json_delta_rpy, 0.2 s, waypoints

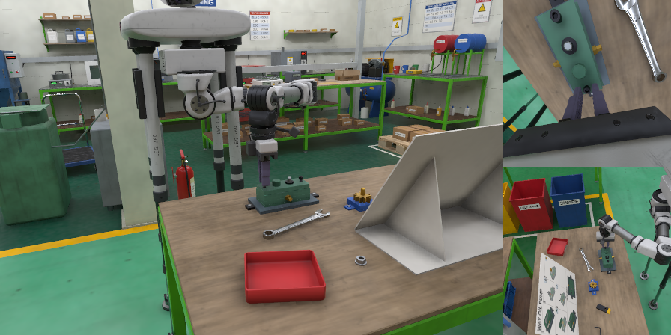R 595 94 78, 0 1 -100, 99 -12 0, 19. Base. Camera 1435 -237 414, -90 31 -31, 34 94 -3

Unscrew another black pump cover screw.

{"arm": {"position": {"x": -0.8, "y": 0.7, "z": 0.0}, "rotation": {"roll": 0.0, "pitch": -0.1, "yaw": -13.5}, "grip": 0.00}, "base": {"forward": -0.1, "left": 0.2, "turn_left": 0.0}}
